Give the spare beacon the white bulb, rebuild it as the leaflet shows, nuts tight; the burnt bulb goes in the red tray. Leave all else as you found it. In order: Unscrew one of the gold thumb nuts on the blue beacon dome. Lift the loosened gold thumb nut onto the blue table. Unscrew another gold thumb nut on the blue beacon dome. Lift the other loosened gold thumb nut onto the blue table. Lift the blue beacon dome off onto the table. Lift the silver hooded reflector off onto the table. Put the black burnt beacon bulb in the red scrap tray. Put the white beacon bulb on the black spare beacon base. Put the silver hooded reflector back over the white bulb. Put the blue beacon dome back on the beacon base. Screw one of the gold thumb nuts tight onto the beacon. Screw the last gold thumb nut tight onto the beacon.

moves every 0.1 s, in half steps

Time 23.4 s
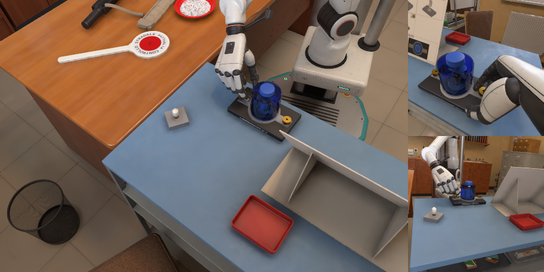C555 R526716447539588473449497414024t522534677i522597678m509562605r486557594l470555585e603618522

R494500483
R488500478i500501500
R480500480i500502500
R474496489
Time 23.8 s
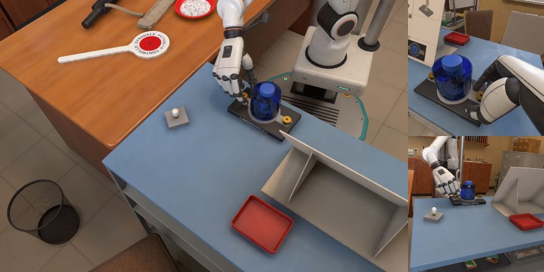C555 R524717443539588474449497414024t522534677i522597678m509562605r486557594l470555585e599619520

R473498502
R478498512
hold
R497498503
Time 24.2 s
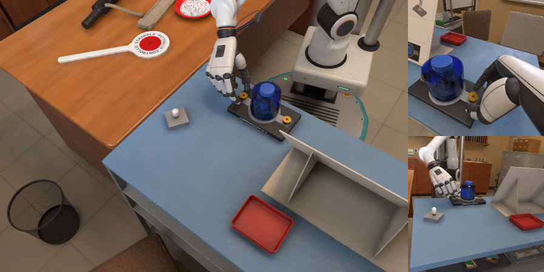C555 R519716444539588474449497414025t522534677i522599678m509562605r486557594l470555585e596619520

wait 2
Rt500504500i500498500
Rt500505500i500497500
hold
Rt500504500i500497500
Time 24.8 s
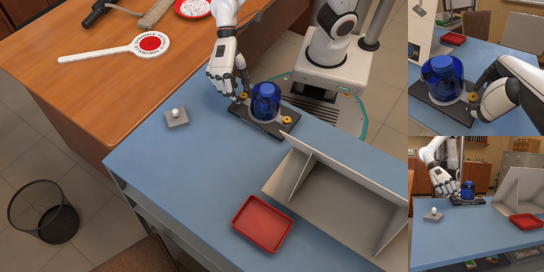C555 R519716444539588474449497414019t522539676i522597678m509562605r486557594l470555585e596619520

Rt500504500i500497500
Ri499497500
Rt499504500i499497500
Rt499503500i499496500
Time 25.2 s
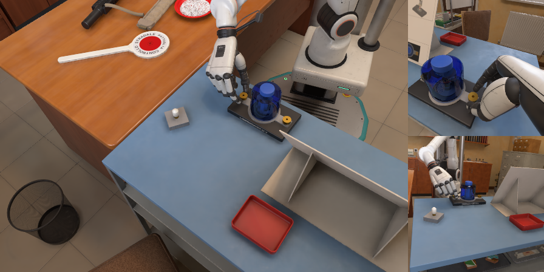C555 R519716444539588474449497414014t522543677i521594678m509562605r486557594l470555585e596619520

Rt499504500i500496500
Rt500499500i500495500
Ri500495500
Ri500495500
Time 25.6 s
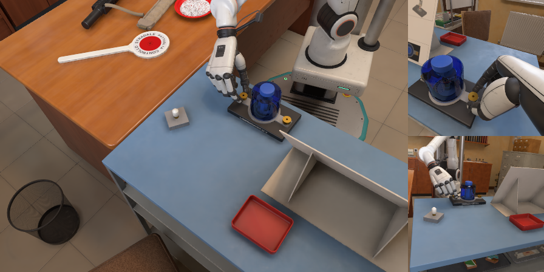C555 R519716444539588474449497414011t521544677i521590678m509562605r486557594l470555585e596619520

Rt500505499i500497499r500500499
Rt501511497i501492497m500500496r500500496l500501497
Rt501516496i502487496l501500496
Rt501515496i502487496m500500495r500500496l501501496
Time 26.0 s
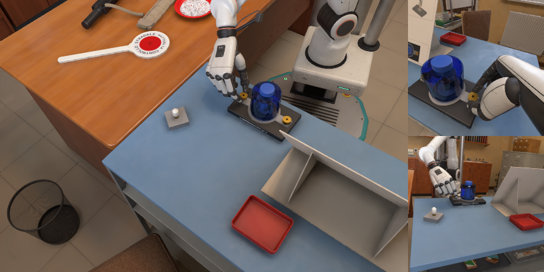C555 R519716444539588474449497414009t521545676i522587678m509562602r486557591l470556582e596619520

Rm500500495r500500496l501501496
Rr500500496
Rm500500496r499500496l500501497
Rm500500496r499501496l500501497
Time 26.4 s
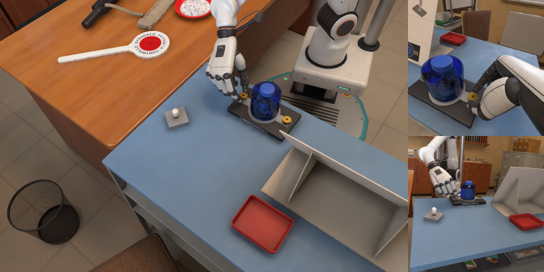C555 R519716444539588474449497414009t521545676i522587678m509562598r486557586l470557578e596619520

hold
R500498500500496500500m500500496r500501496l500501497
R500498497500480500500m500500496l500501497
R500500494500466500500
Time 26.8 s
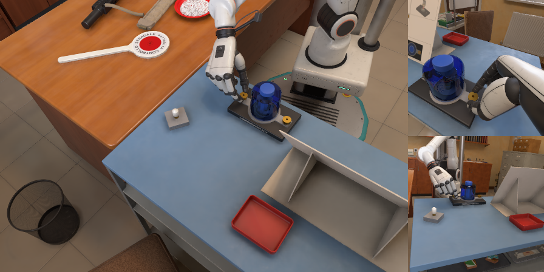C555 R519716444539588475451497413009t521545676i522587678m509563593r486558582l469558575e593620519

R499500496500462500500m500501497r500502498l500501498
R500498497499466499500
R500494497
R501492499500494500500r499502499
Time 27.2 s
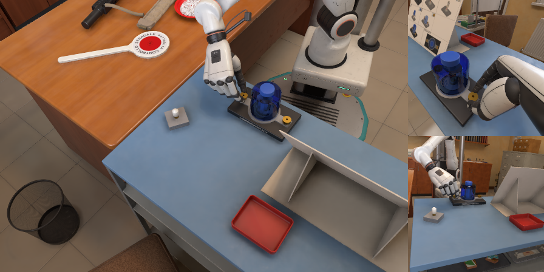C555 R519716443544589486475497403009t521545676i522587678m509564590r486560580l469560572e584623515

hold
hold
hold
R501488501
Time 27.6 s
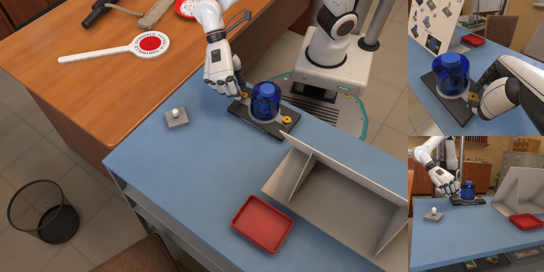C555 R519715443544589486476497403009t521545676i522587678m509564590r485561579l469560572e584623515

R497476503499502499500
R480478517500508500500
R465488533500516500500
R455500543500526500500
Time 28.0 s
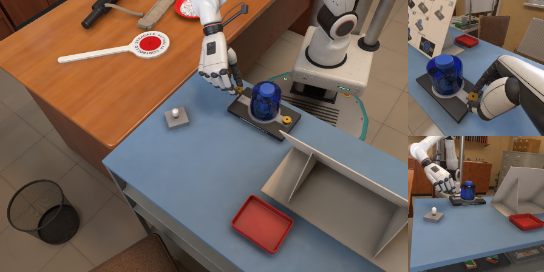C555 R513712448543588482467497406009t521545676i522587678m509564590r485561579l469560572e585622517

R451516547500530500500
R464538537500530500500
R482556521500524500500
R494550509501514501500
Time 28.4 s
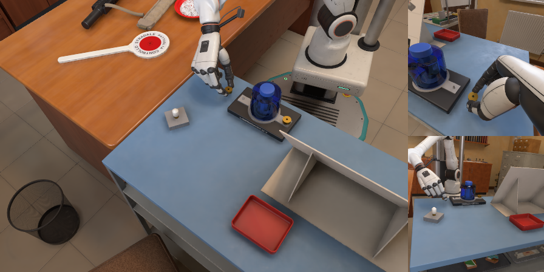C555 R506721454540588473449497414009t521545676i522587678m509564590r485561579l469560572e584622519

R500532503
R503518500
R503512500
hold
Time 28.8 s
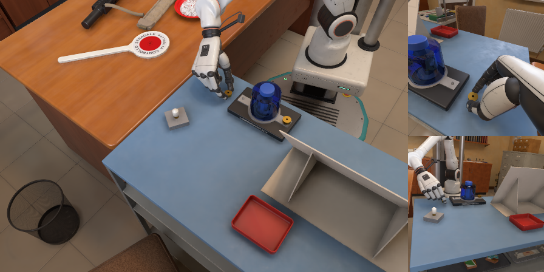C555 R506724454539588474449497414009t522545676i522587678m509564590r485561579l469560572e583623519

hold
hold
Rt500507498i501494498
R503502500t499500500i500499500
R503500500t500499500i500501500
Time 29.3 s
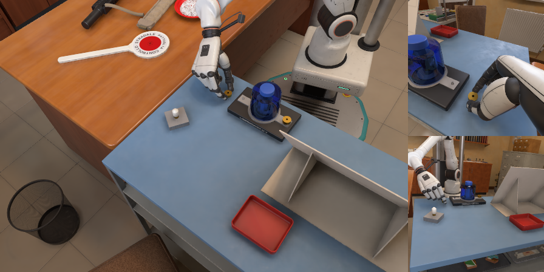C555 R506724454539588474449497414010t522545676i522589678m509564590r485561579l469560572e583623519

Rt500498500i500501500
Rt500497500i500501500
Rt500496500i500502500
Rt499490501i499508500m500498504r500498505l501498504
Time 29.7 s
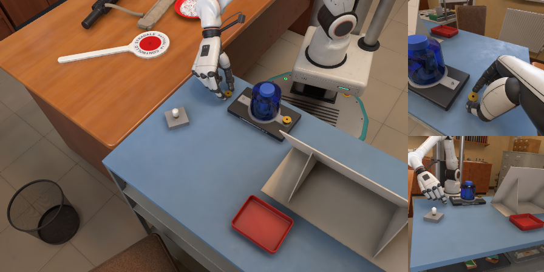C555 R506724454539588474449497414014t523542676i522591678m509564590r485561579l469560572e583623519

Rt499488501i500508500m500496506l500498504
Rt498488501i500506500m500499510r500497510l501497508
Rt498491500m500500506r500499506l500499505
R500498500m499501508r500500505l500500504
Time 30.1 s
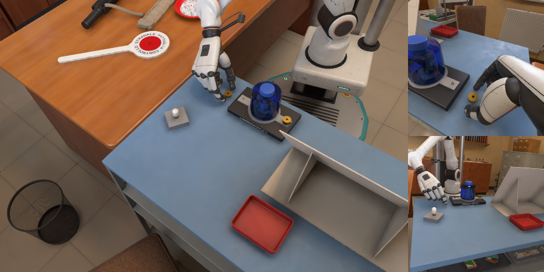C555 R506724454539588474449497414027t522532676i522599678m509561599r486558589l469556580e583623519

R500484500t498495500m499501506r500500503l501500502
R503462500t498498500m500500503r500500503l501500502
R506432497503500508500t500503500m500501503l501500502
R508412494509498520500t500505500r500499502l500500502
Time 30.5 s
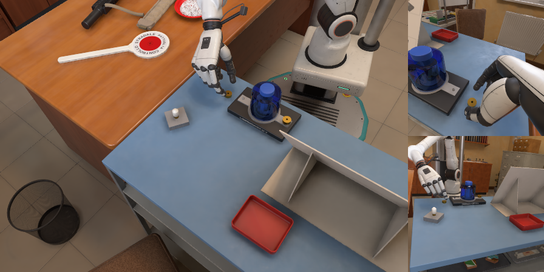C555 R506714454535590475449496414029t521530676i522599678m509562604r486558592l469557583e588621520

R518402487512496525500t501505500r500499502
R527400481513496527500l501499501
R538404473515496528500l501499501
R549414464513496527500
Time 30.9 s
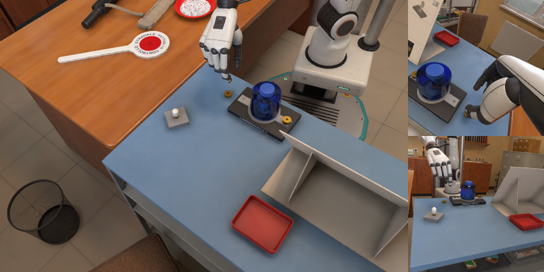C555 R512693450515598486452495413026t521534677i522599678m509562606r486557594l470556584e607618523

R557434458515496528500
R560454455516496529500
R570466448515494531500
R578478442513494530500
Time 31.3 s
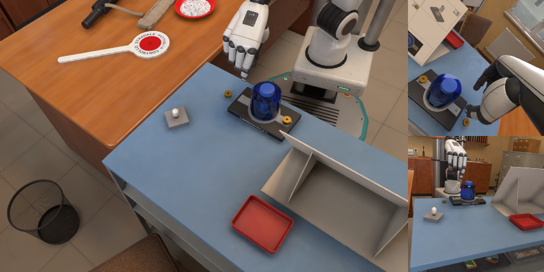C555 R525684439493600498456495411026t521534676i522599678m509562606r486557594l470555584e622618531

R581492439512496528500
R581502439513496527500
R576510445513494527500
R570514448512494528500
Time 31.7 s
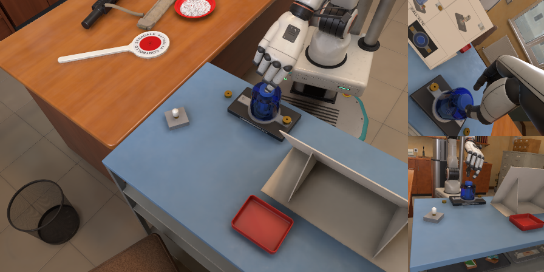C555 R539684428474596507459496409026t521534676i522599678m509562606r486557594l470555584e624620540

R566526452510496527500
R562540454510496524500
R555562461510496524500
R542582471510496524500
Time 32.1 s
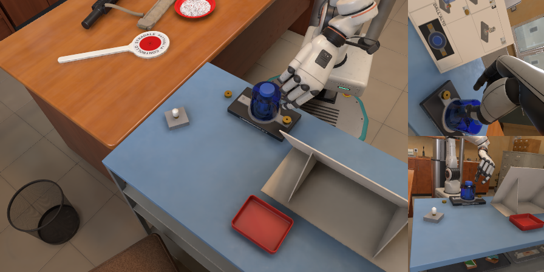C555 R553695418453587515462496407026t521534676i522599678m509562606r486557594l470555584e617619539

R524586484510496521500
R508574494509496517500
R503548500504498510500
hold
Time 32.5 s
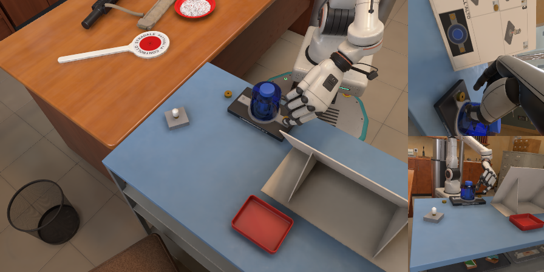C555 R555708416444581519464497407026t521534676i522599678m509562606r486557594l470555584e614618532

hold
hold
R499500501
hold
R501504501
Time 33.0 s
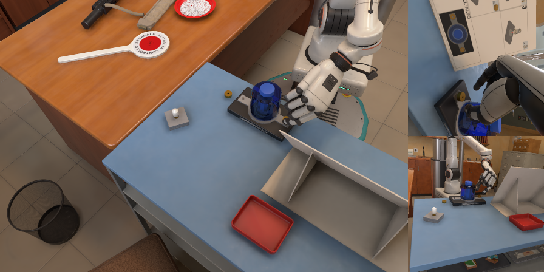C555 R555708416444581519464497407026t521534676i522599678m509562606r486557594l470555584e614618532

R510522498
R515538496500502500500
R511540497
R506532494
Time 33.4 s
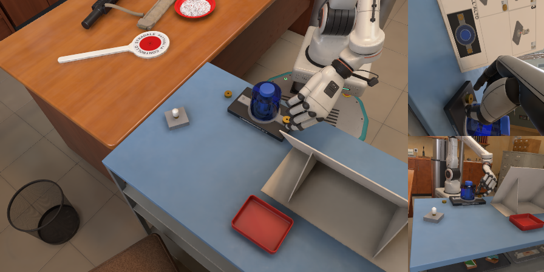C555 R557715415444581519463497407026t521534676i522599678m509562606r486557594l470555584e613618528

R502516475
R501504459
R493500482
R483498512
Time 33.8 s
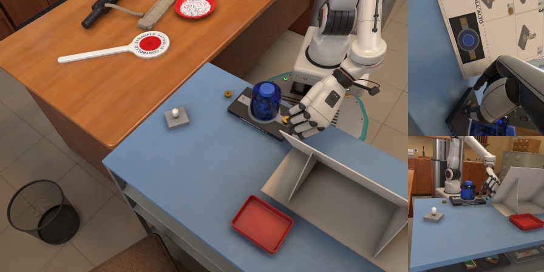C555 R557717410445581520463497407027t522533677i522599678m509562606r486557594l470555584e612618521

R473498522
R465500516t497502500
R462500505
R470498507t495507499
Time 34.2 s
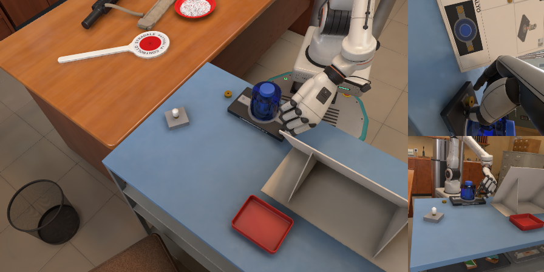C555 R551717413445581520463497407031t522528677i522599678m509562606r486557594l470555584e613618523

R502496544t497509499
R529496573t499508499
R532498548t501501500
R524500501t502498500
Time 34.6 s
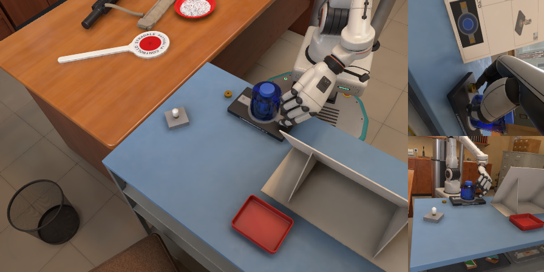C555 R554717422444581518464496407026t520537676i521605679m509562606r486557594l470555584e615618534

R527502484i500493499
R532500490i501492499
R534500500i501491499
R525500497i501490498
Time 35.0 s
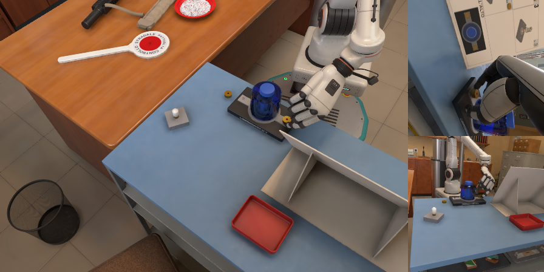C555 R560717420444581519463496407027t521535676i521603679m509562606r486557594l470555584e614618532

R497500458i501490498
R472500428i500493499
R468502455i499501500
R475498500i499504501
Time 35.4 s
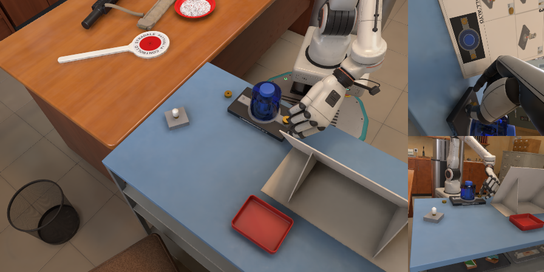C555 R558717410445581520463498407022t521534676i522594677m509562606r486557594l470555584e612618521

R472496520
R465500519
R460500506t495503500
R469498506t495506499i500501500
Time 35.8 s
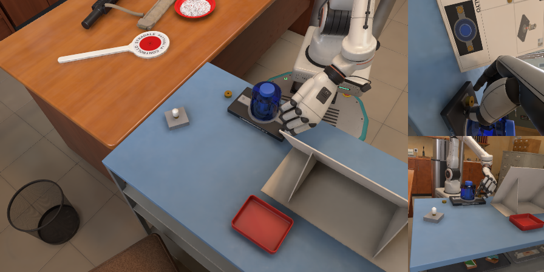C555 R551717413445581520463497407031t523528677i521598678m509562606r486557594l470555584e613618523

R501498542t496508499
R531498572t498507499
R533498546t501501500
R525500502t502499500
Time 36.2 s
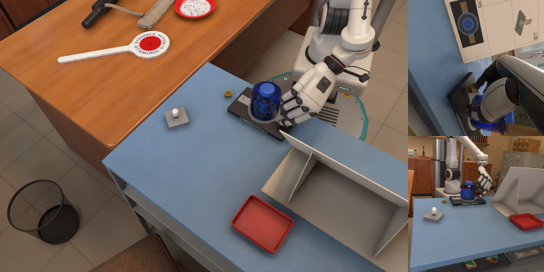C555 R554717422444581518464496407026t519536676i521605679m509562606r486557594l470555584e615618534

R525500485i500493499
R532500490i501492499
R534500500i501491498
R530500507i501489498
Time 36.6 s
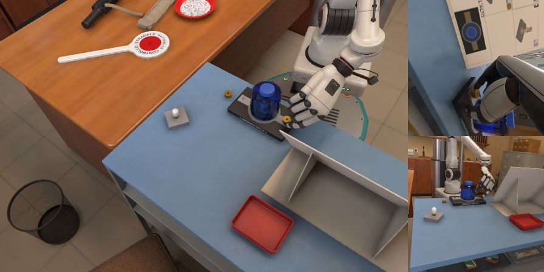C555 R560717420444581519463496407027t521535676i521604679m509562606r486557594l470555584e614618532

R518500507i501490498
Ri500492499
hold
hold
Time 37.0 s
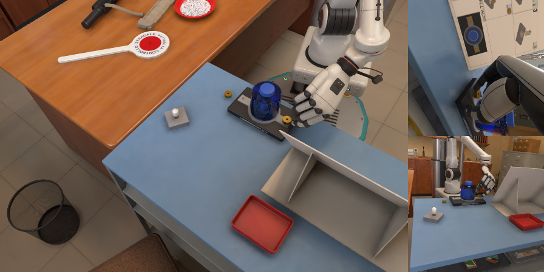C555 R563717420444581519464497407024t521535676i521598678m509562606r486557594l470555584e614618533

R480500461
R464500426
R464502448501500499500i500501500
R473500496i500504501
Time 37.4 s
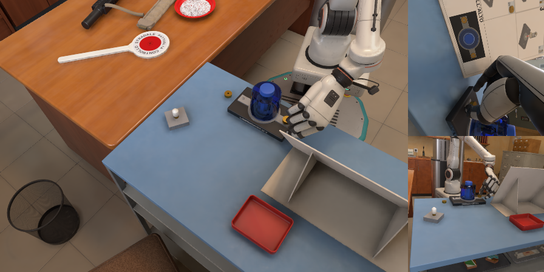C555 R557717411445581520463498407024t523534676i522595677m509562606r486557594l470555584e613618522

R473496519i500504501
R468498516
R462498505t496502500
R466498503t496505500
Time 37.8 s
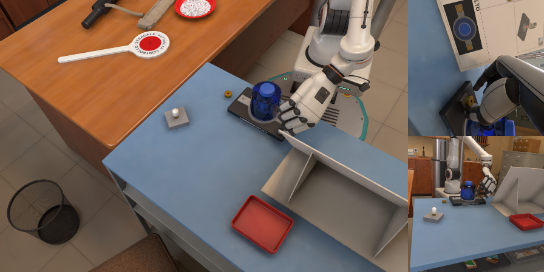C555 R550717413445581520463498407030t521529677i522598678m509562606r486557594l470555584e613618523

R496498538t497507499
R529498573t499507499
R535498550t501501500
R526498505
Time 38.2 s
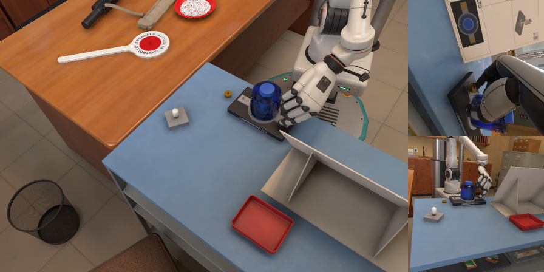C555 R554717422444581518464496407027t520536677i521605679m509562606r486557594l470555584e615618534

R525500485t501498500
R532500487t501499500i501492499
R535500498i501490499
R530500498i501489498
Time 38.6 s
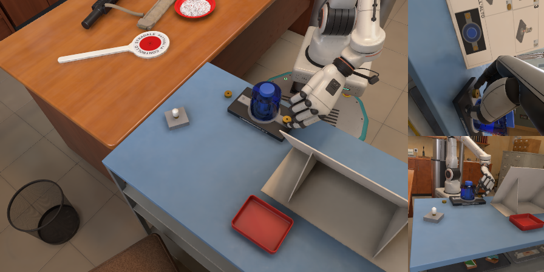C555 R561717420444581519464497407027t521534677i521603679m509562606r486557594l470555584e614618532

R501500462i501489498
R474500427i500492498
R467502451i499500500
R476500499i499504501
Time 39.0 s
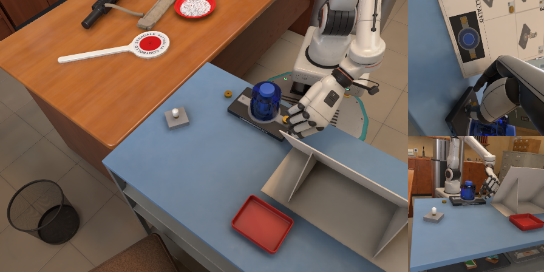C555 R557717410445581520463498407024t523534677i522595677m509562606r486557594l470555584e612618521

R473496519
R466500517
R462500508t495503499
R468498505t495506499i500501500
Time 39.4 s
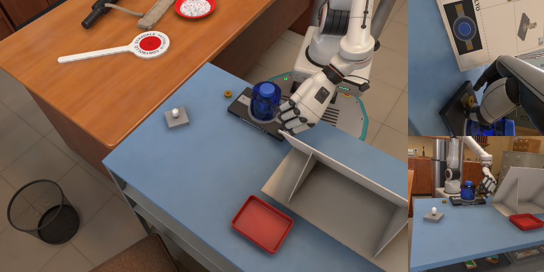C555 R550717413445581520463498407029t522529677i521598678m509562606r486557594l470555584e613618523

R498498537t496507499
R529498570t499507499
R535498550t501501500
R526498508t502499500
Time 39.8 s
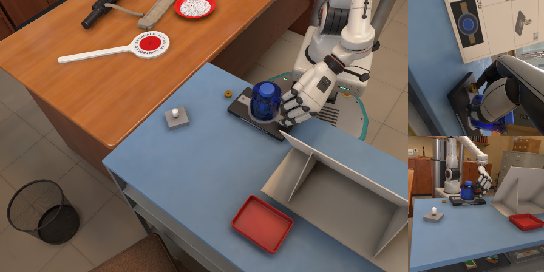C555 R554717422444581518464496407026t520536676i520605679m509562606r486557594l470555584e615618534

R527502487i501494499
R532500487i501492499
R534500497i501490498
R528500497i501489498
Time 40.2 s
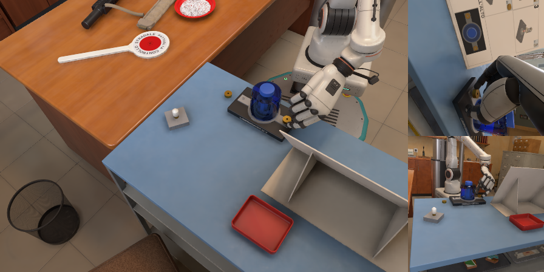C555 R561717420444581519464497407026t521535676i521602678m509562606r486557594l470555584e614618532

R501500462i501489498
R474500430
R468502452i499501501
R475500498i499504501
